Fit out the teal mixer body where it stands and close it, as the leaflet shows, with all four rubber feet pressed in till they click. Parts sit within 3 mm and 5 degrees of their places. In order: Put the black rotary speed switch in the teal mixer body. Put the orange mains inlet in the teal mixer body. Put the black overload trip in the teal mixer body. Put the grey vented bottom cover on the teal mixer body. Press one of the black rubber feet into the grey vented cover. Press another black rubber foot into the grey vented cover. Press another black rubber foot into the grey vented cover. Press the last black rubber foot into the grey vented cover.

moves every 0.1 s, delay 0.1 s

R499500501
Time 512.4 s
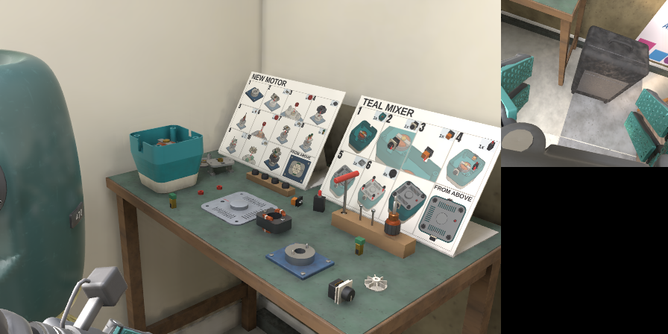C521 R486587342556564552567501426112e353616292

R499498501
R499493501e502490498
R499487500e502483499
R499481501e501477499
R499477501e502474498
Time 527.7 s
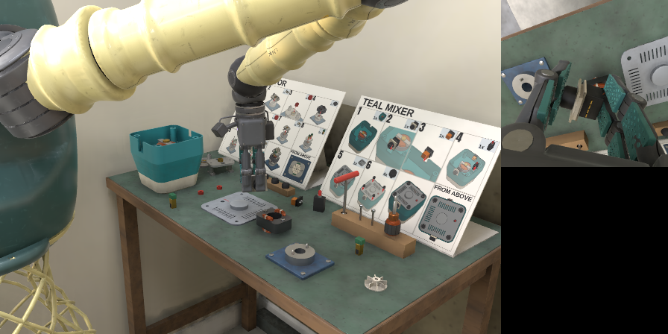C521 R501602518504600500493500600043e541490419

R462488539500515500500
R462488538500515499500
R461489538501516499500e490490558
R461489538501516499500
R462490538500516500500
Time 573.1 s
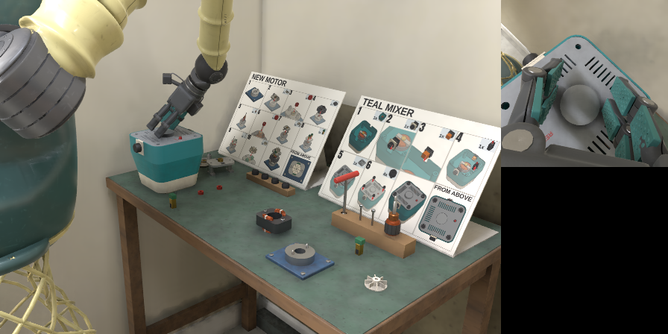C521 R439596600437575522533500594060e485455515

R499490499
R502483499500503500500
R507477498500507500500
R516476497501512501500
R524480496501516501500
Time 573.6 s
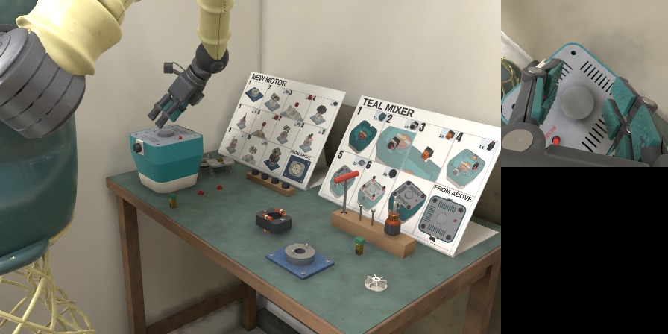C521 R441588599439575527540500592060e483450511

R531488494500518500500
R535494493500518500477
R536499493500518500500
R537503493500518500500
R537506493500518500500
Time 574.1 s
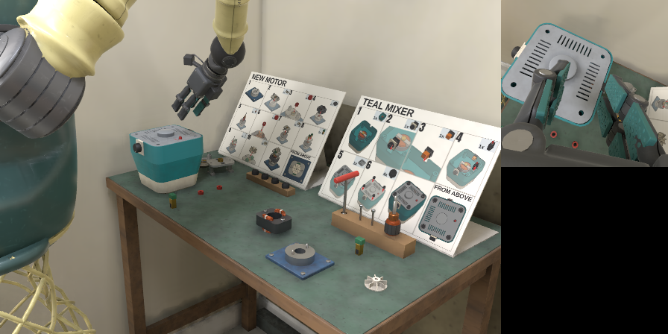C521 R460583596451574546568500573039e493445495

R537507493501518500500
R536508493501517500500
R536509493500518500500
R536511493500518500500
R534513493500518500500
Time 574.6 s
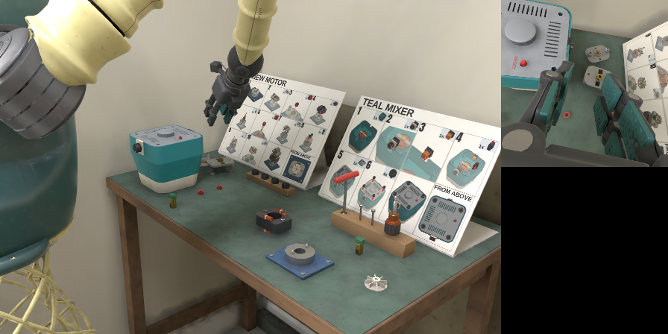C521 R481587593468573560589500546037e510452480

R534513493501518500500
R535514493501518500500
R535516493500518499500
R534517493500518499500
R532517494501518500500
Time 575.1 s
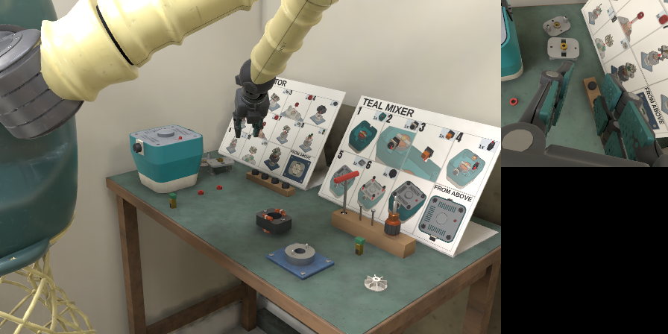C521 R500594590490573567599500514037e534477460

R532519494501518500500
R532521494501518499500
R530523494501518499500
R526524495501518499500
R523526495501517499500
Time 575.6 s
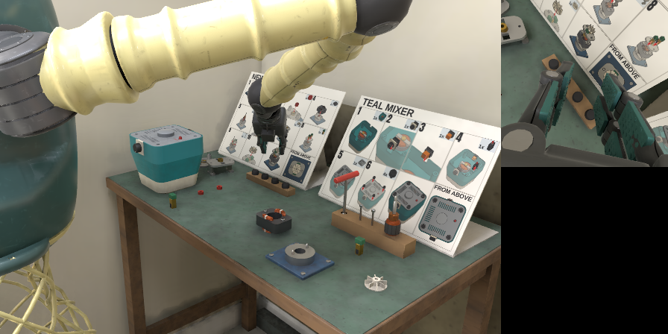C521 R518606586514573567598500480037e545502448

R518528497501513499500
R513527498501508500500
R507521499500504500500
R502513499
R500506499
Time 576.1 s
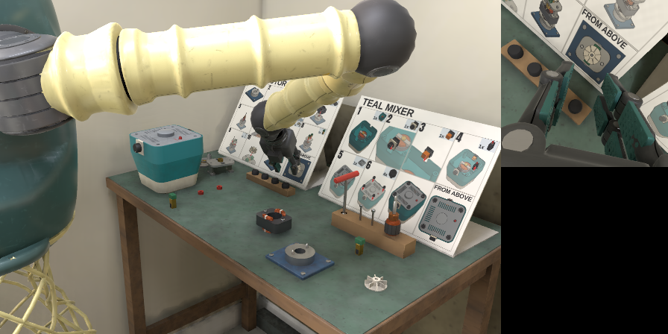C521 R527618585525572564593500463037e548518447

hold
hold
hold
R498504501
R498508501
R498514501
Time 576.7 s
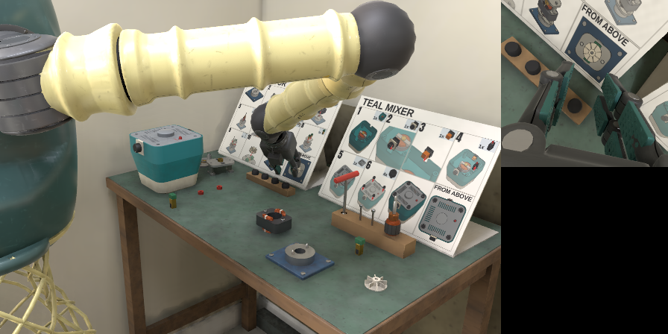C521 R527620585525572564593500463037e548519448

R499517501500500500488
R498515501
R499509500
R499504499
hold
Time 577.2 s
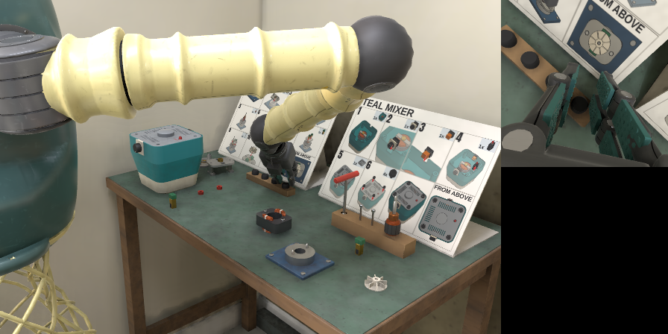C521 R527627586525572564593500463025e548525450

hold
R499500500500500499487
hold
hold
hold
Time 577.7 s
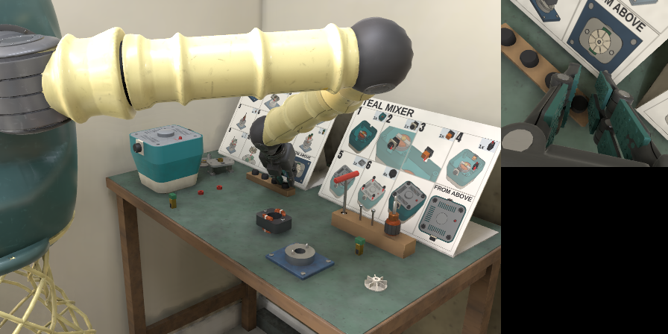C521 R526627586526572564593499463021e549525450

R499500500
R499496500
R499490500
R499481500
R499476500
R499479499
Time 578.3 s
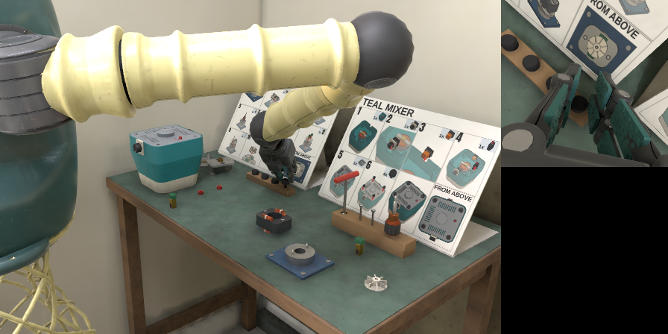C521 R527623586526572564593499463021e548522449

R499486499
R499493500
hold
hold
hold
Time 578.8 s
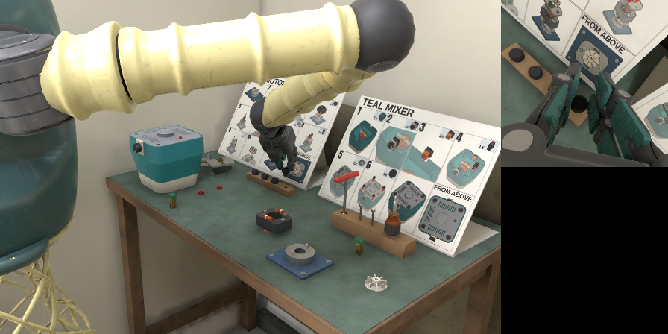C521 R526616586526572564593499463021e548516448

R497497501
R493493502
R486486505
R478480509
R470476513
R464474516
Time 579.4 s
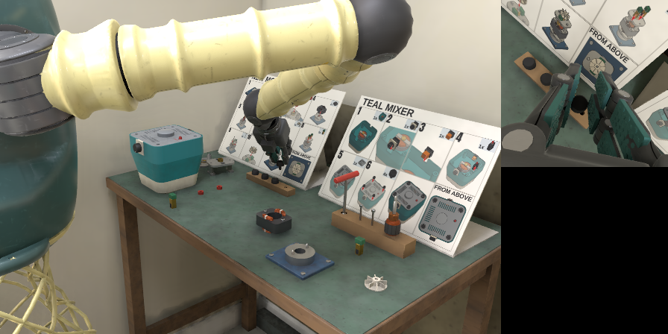C521 R521610588526572564593499464021e547513451

R460475517
R459476518
R459476518
R457477518
R457478518501499500500
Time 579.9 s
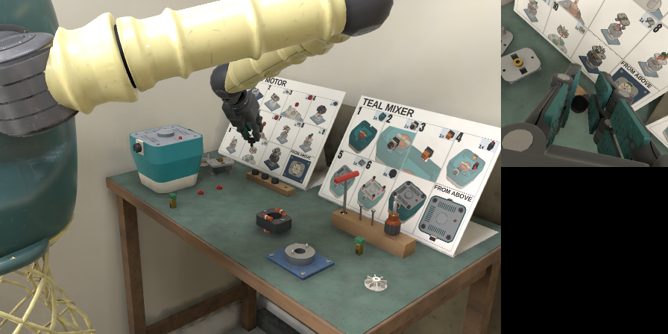C521 R500597597526572564593499463021e542504466

R457478519
R457480519
R456481519
R456483519
R455484519
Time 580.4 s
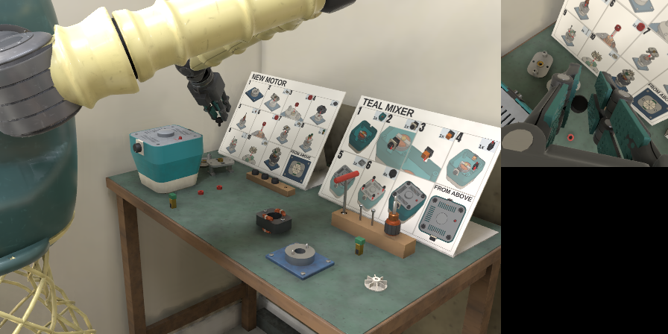C521 R477585607525572565593500464021e534496485

R455487519500499500500
R454491519
R454498519
R458507518
R469517513
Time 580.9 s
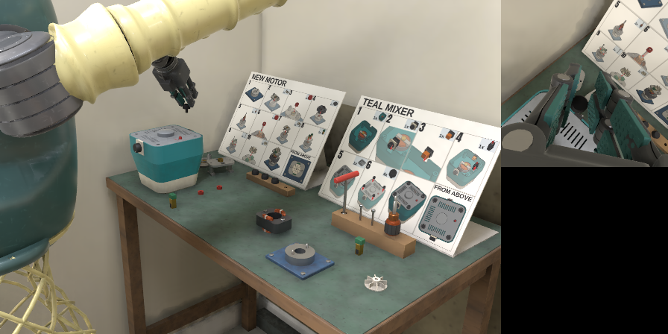C521 R452579618525572565594500465021e520492505

R482524507
R493521502
R498514499
R499507499
hold
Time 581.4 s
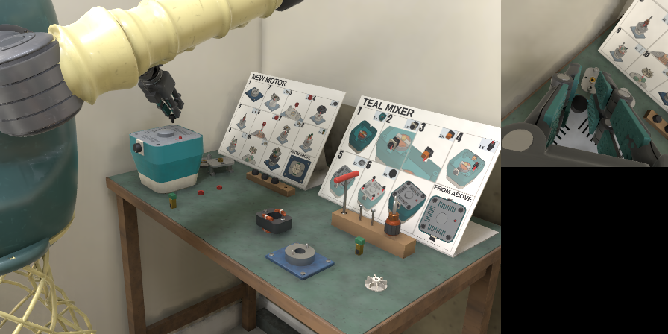C521 R443589622525572565594500465021e515499515

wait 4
R499500499
hold
R500500499
hold
hold
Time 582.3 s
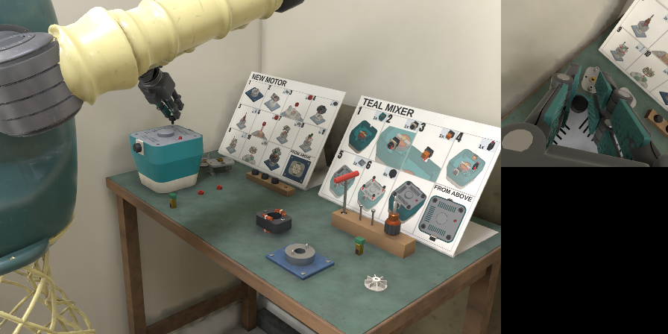C521 R443589622525572565594500465021e515499515

R499504499500500501500
R499507499500500502500
R499508499
R499508499
R498509499
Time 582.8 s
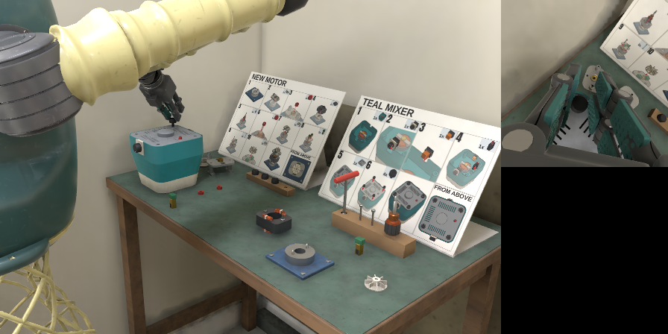C521 R443591622523572565594501465021e516501515

R499509500
R499510499
R499508499
hold
hold
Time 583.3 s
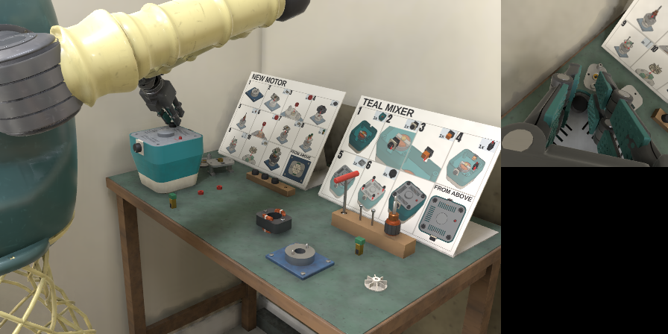C521 R443595622523572565594501465021e516503516

R500504499
R500502499
R499500498
R499499498
R499498498
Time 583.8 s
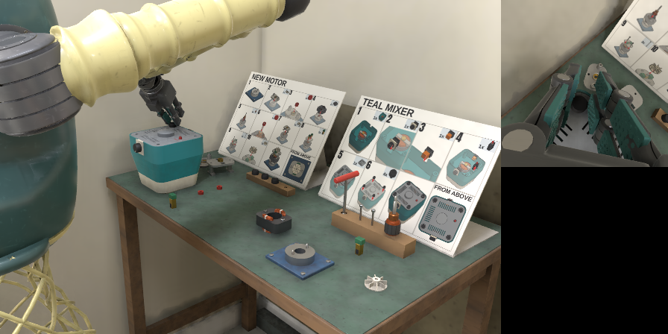C521 R443595622523572565594501465021e516503516

hold
hold
R499498498499500500515
R499498498499500500513
hold
hold
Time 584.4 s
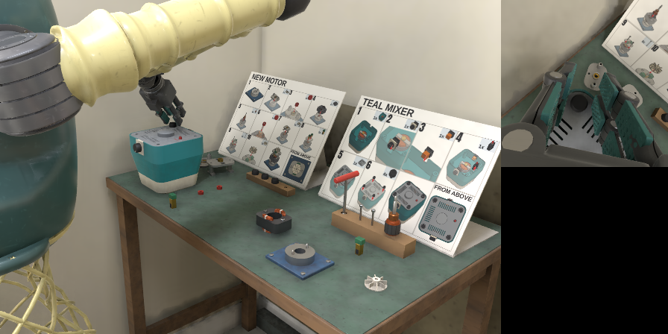C521 R443594622523573565594501465034e516503516

R500498500
R499493500
R503486498
R510478495500501500500
R522479491500503500500
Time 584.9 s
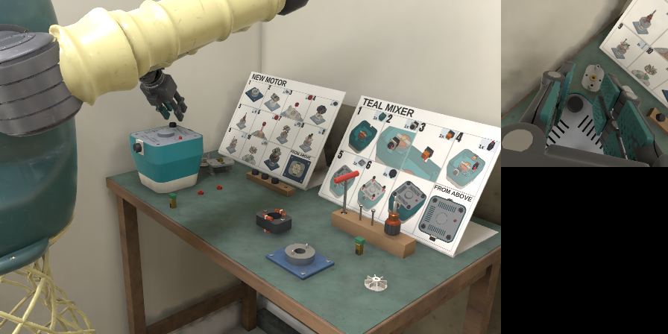C521 R445589621523573565594501465034e517500514

R536487486500504500500
R545496483500503500500
R548503481500503499500
R547508481500504499503
R546511481500504500500
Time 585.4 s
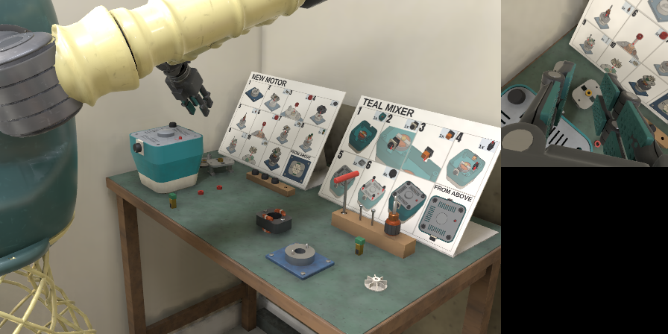C521 R466585613528572563591501459034e526496498

R547513482500504500500
R547516481500504499500
R545518482500504499500
R544520482500504499500
R544522483500504500500
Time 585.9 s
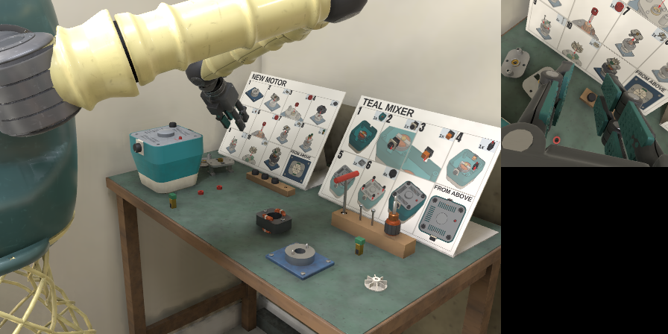C521 R492593604533572561588501453037e537501480

R543525483500504500500
R540528484500504499500
R536532485500504499500
R529533488500504499500
R520533491
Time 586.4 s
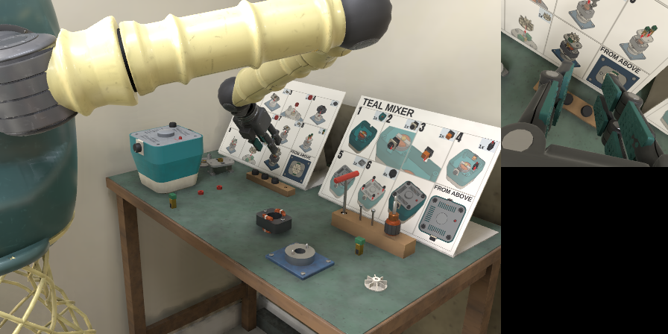C521 R515609595537572558584500446037e543510467

R511527494500501500500
R506518497
R501510498
R499504499
hold
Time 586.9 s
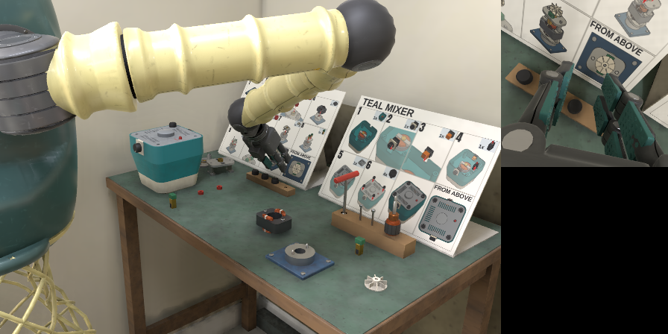C521 R520619593538572558583500445037e545519465

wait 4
R499500500
hold
hold
R499504500
R499508500
R499514500
R498518501500500500488
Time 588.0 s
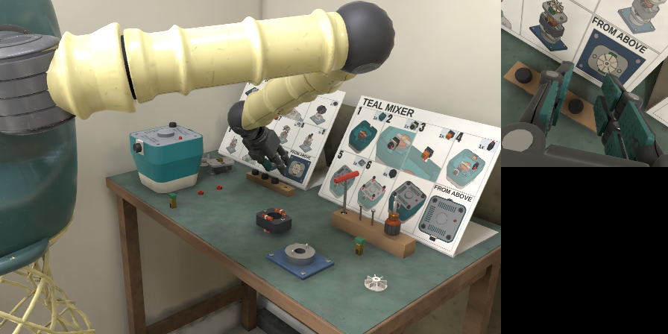C521 R520622594538572558583500445037e545520465

R499515500
R499509500
R499504499
hold
hold
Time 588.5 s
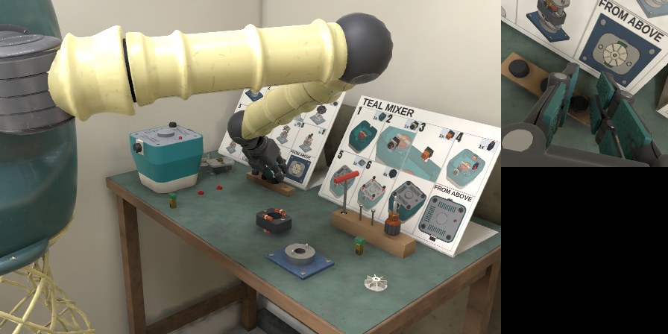C521 R520627594538572558583500445025e545525467

R499500500500500500487
hold
hold
hold
R499498499
R499493499
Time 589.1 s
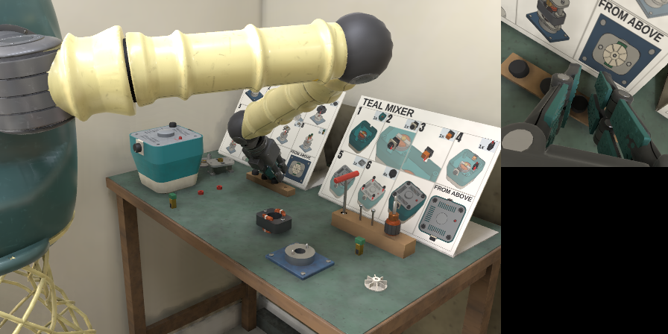C521 R520627594538572558583500445021e545525467

R499486500
R499479500
R499477500
R499482500
R499490499
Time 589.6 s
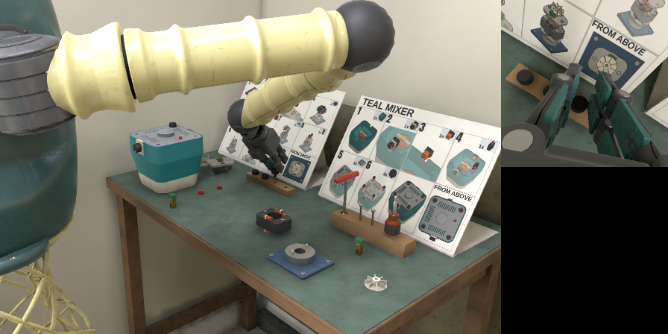C521 R520619594538572558583500445021e545519465

R499496500
hold
hold
hold
R498496499
R495490500
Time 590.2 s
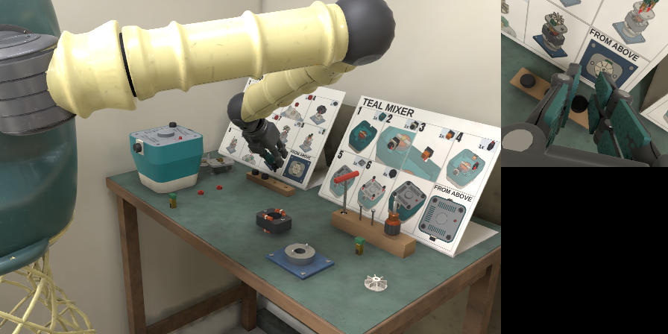C521 R519616594538572558583500445021e545516465

R490481500500499500500
R484473501
R474467503500498500500
R465466504
R461467504500498499500
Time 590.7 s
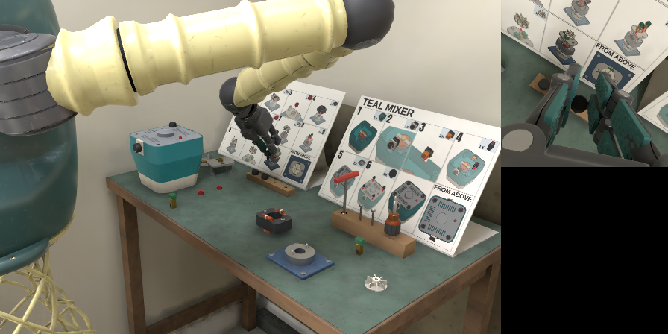C521 R512605594537572559585500447021e543509465

R458468504500498499500
R456471504500498500500
R455473504500498500500
R453476504500497500500
R452479504
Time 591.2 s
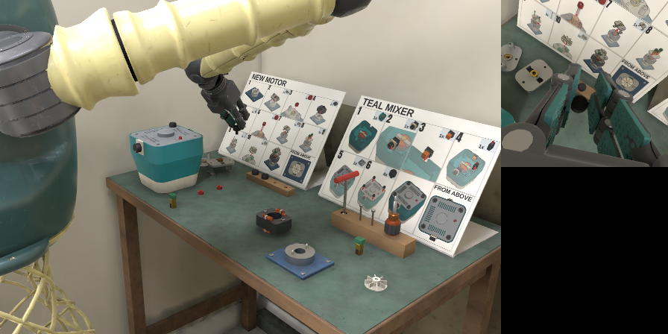C521 R490588596535572560586500450021e538497475

R451486504500498500500
R452493505500498500500
R463507504500498500500
R476519502
R488520500
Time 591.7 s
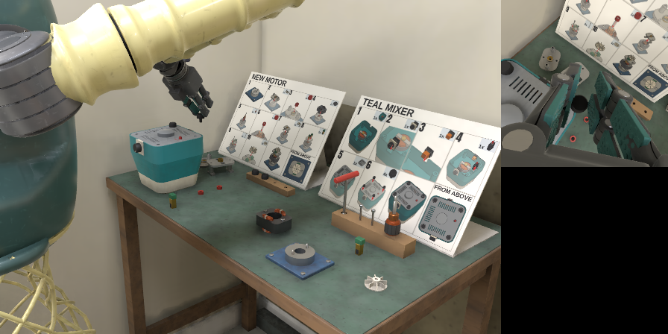C521 R465582599533572561588499453021e529492490

R495514499
R498507499
hold
hold
hold
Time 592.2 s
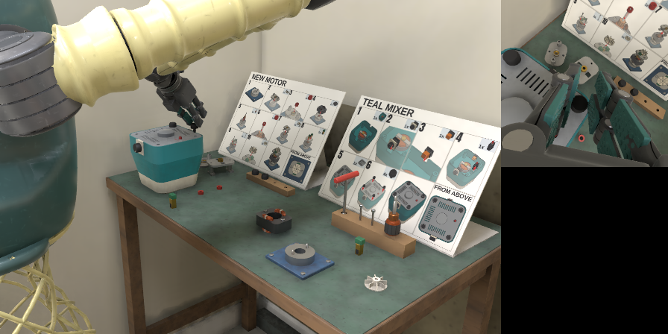C521 R462589599532572562589500454021e529496495

hold
R500504500
R500509500
R500510500
R500509499
R499509499
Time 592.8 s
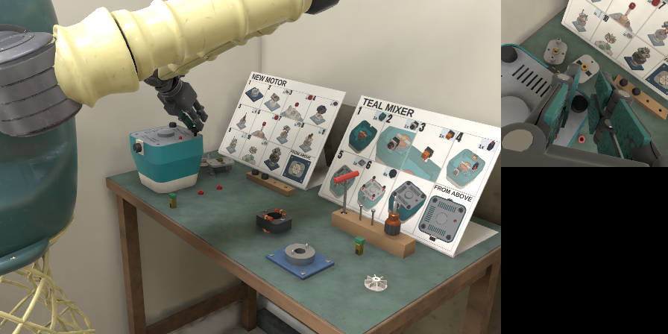C521 R463592599532572562589500454021e529498495

R499509499
R499509499
R499507499
R499506499
hold
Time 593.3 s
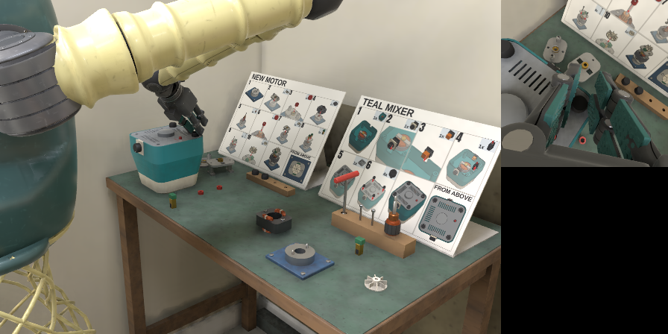C521 R463595599533571562589500454021e529501496

hold
R499504499
R499502499
R499500499
R499499499
R499498499
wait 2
R499498499500500500515
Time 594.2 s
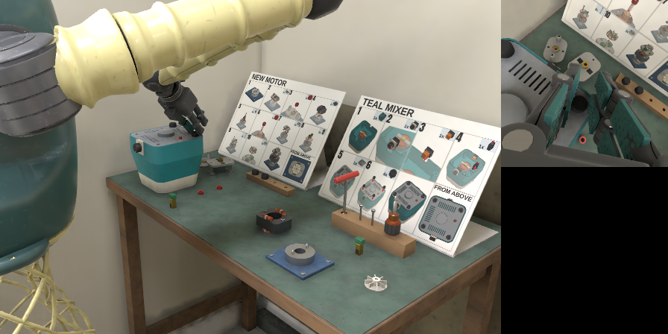C521 R463595599532572562589500454021e529501496

R499498499500500500513
hold
hold
R499499500
R499495500
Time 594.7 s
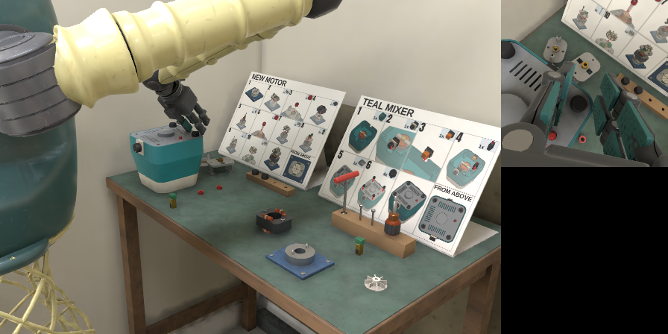C521 R463594599532572562589500454034e529500496

R502487499
R506479499
R517481500500501500500
R532492502500502500500
R543505503500502500500
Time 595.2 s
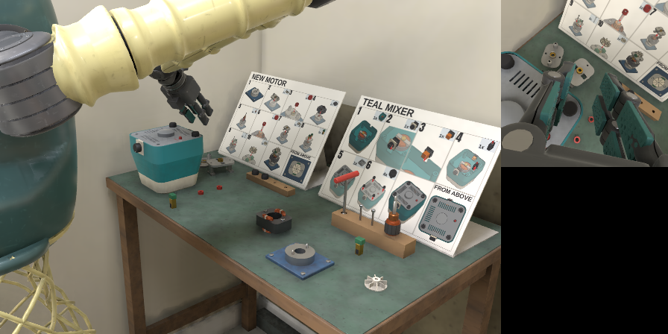C521 R466586599533572561588500453034e530495491

R545515502500502500500
R543520501500503500503
R542524501500503500500
R540527502500502500500
R539530501500502500500
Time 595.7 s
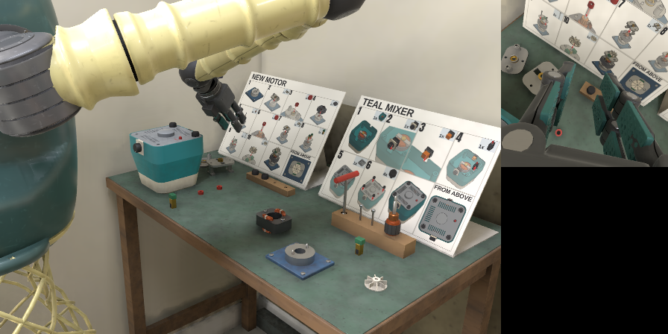C521 R490594601535572560586500449034e537501480

R535532501500502499500
R532534501500503499500
R525533501
R517531500500501500500
R509525499500501500500
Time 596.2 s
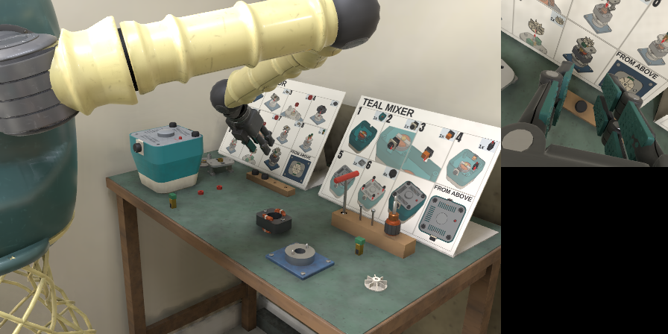C521 R510611602538572558584500446037e541512476

R504516500
R500509500
R500503500
hold
hold
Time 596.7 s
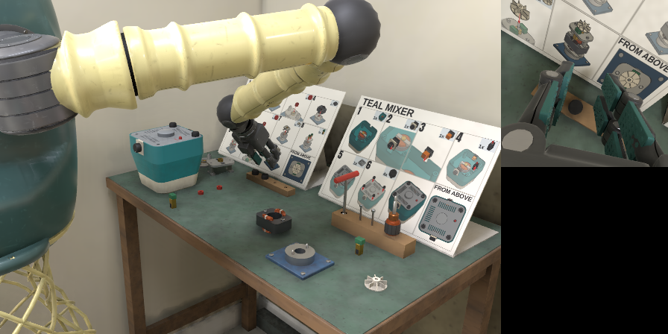C521 R513619602538572558583500445037e542518476

hold
R498504500
R498509500
R499515499
R499518499500500500488
R499515500
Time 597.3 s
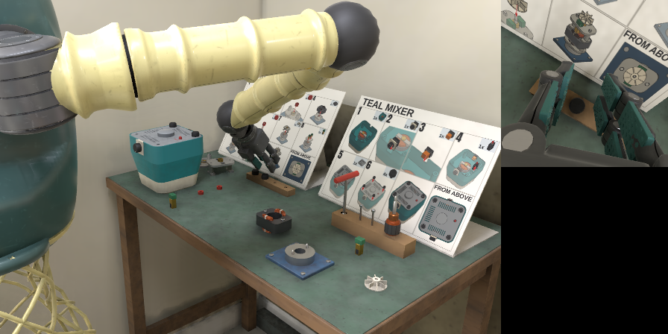C521 R512624602538572557583500445037e542521477

R499509500
R498505499
hold
hold
R500500500500500500487
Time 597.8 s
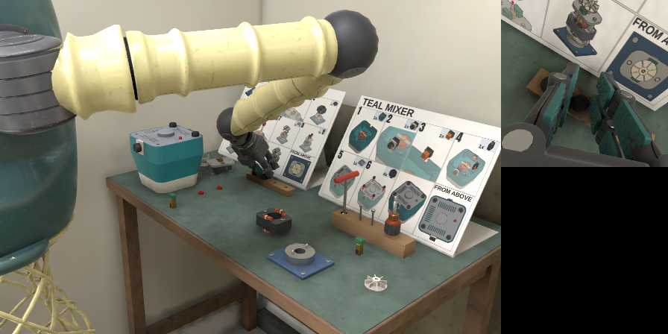C521 R512628602538572558583500445025e542524478

hold
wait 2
R499499499
R499495499
R499490500
R499482500
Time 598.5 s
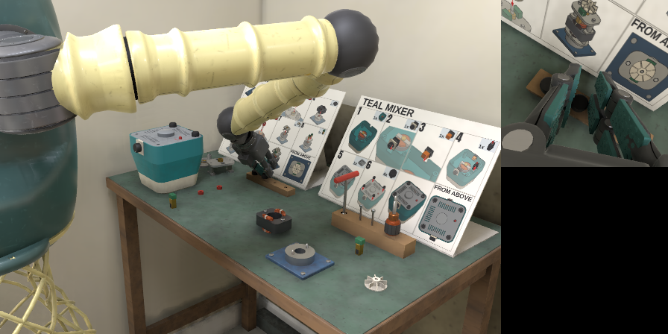C521 R512627602538572558583500445021e542524478

R499477500
R499479500
R499485499
R499492500
R499498500
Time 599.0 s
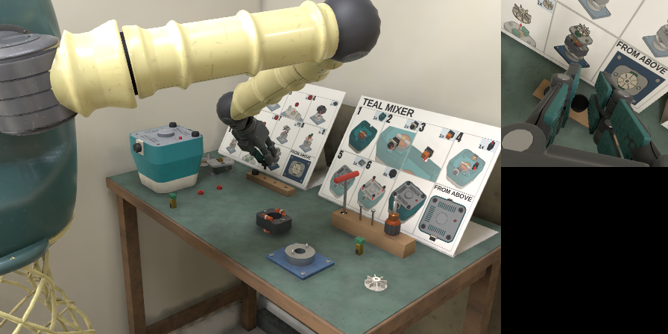C521 R512617602538572557583500445021e542516476

hold
hold
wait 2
R498495500
R497489500501499500500
R495479499500498500500
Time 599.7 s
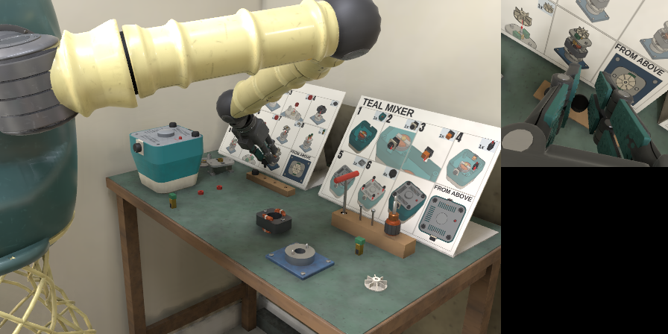C521 R512615602538572558583500445021e542515476

R491470499500497500500
R482462500500496500500
R473460500500495500500
R465462501500495500500
R458467501500495500500
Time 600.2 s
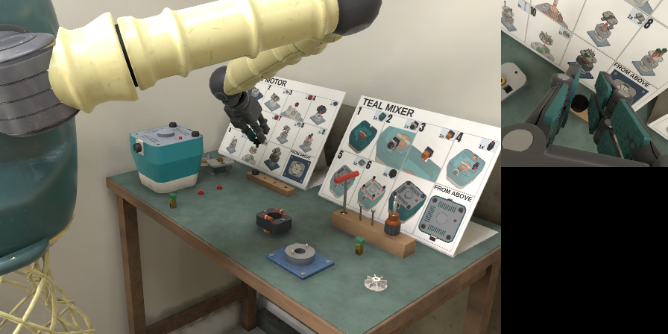C521 R505599602535572560587500450021e540503473

R454473500500495500500
R451478501500495500500
R449482501500495500500
R448486500500494500500
R448488500500494500500
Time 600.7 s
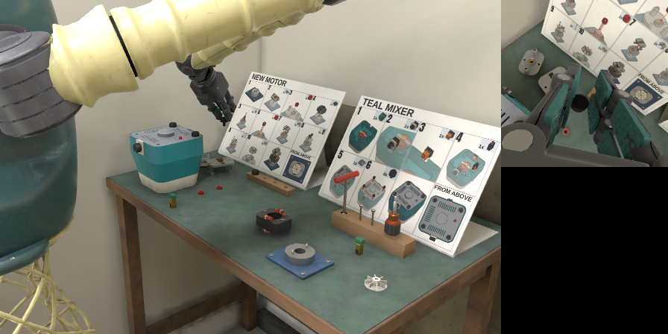C521 R480584602529572563591500459021e534493481

R447491500500495500500
R446494500500495500500
R446496501500495500500
R446498501500495500500
R446501500500494500500
